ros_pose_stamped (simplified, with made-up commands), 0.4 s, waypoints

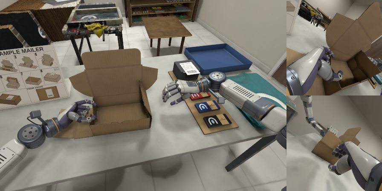R 520 -222 74, 4 67 -74, 4 74 67, 37, tips 15 21 124, 21 73 125, 4 73 125, -12 73 121, -28 75 109. L 532 112 73, -4 -97 -24, -100 5 0, 37, tips 22 -11 121, 18 -81 120, 6 -45 64, -10 -42 58, -22 -41 52. Base. Head -12 46. Camera 126 -17 553, 68 -14 -72, -21 -98 0
right_pose: {position: {x: 0.5205, y: -0.2219, z: 0.0742}, orientation: {x: 0.026, y: 0.933, z: 0.359, w: 0.012}}
right_gripper: {position: 0.0367}
right_thumb: {thumb_x: 0.0149, thumb_y: 0.0212, thumb_z: 0.1240}
right_index: {index_x: 0.0212, index_y: 0.0728, index_z: 0.1254}
right_middle: {middle_x: 0.0042, middle_y: 0.0730, middle_z: 0.1252}
right_ring: {ring_x: -0.0123, ring_y: 0.0733, ring_z: 0.1214}
right_little: {little_x: -0.0276, little_y: 0.0753, little_z: 0.1093}
left_pose: {position: {x: 0.5321, y: 0.1119, z: 0.0730}, orientation: {x: 0.545, y: -0.568, z: 0.425, w: 0.447}}
left_gripper: {position: 0.0367}
left_thumb: {thumb_x: 0.0225, thumb_y: -0.0113, thumb_z: 0.1209}
left_index: {index_x: 0.0182, index_y: -0.0812, index_z: 0.1195}
left_middle: {middle_x: 0.0062, middle_y: -0.0447, middle_z: 0.0641}
left_ring: {ring_x: -0.0103, ring_y: -0.0415, ring_z: 0.0577}
left_little: {little_x: -0.0216, little_y: -0.0409, little_z: 0.0524}
base: {forward: 0.0000, left: 0.0000, turn_left: 0.000}
head: {pan: -0.209, tilt: 0.803}

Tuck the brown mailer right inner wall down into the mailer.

right_pose: {position: {x: 0.5263, y: -0.1458, z: 0.0978}, orientation: {x: 0.023, y: 0.916, z: 0.401, w: 0.013}}
right_gripper: {position: 0.0365}
right_thumb: {thumb_x: 0.0151, thumb_y: 0.0203, thumb_z: 0.1241}
right_index: {index_x: 0.0214, index_y: 0.0723, index_z: 0.1255}
right_middle: {middle_x: 0.0041, middle_y: 0.0735, middle_z: 0.1248}
right_ring: {ring_x: -0.0123, ring_y: 0.0739, ring_z: 0.1214}
right_little: {little_x: -0.0276, little_y: 0.0752, little_z: 0.1093}
left_pose: {position: {x: 0.5317, y: 0.1117, z: 0.0640}, orientation: {x: 0.546, y: -0.567, z: 0.421, w: 0.451}}
left_gripper: {position: 0.0335}
left_thumb: {thumb_x: 0.0155, thumb_y: -0.0134, thumb_z: 0.1209}
left_index: {index_x: 0.0157, index_y: -0.0801, index_z: 0.1199}
left_middle: {middle_x: 0.0062, middle_y: -0.0448, middle_z: 0.0640}
left_ring: {ring_x: -0.0096, ring_y: -0.0411, ring_z: 0.0578}
left_little: {little_x: -0.0211, little_y: -0.0409, little_z: 0.0523}
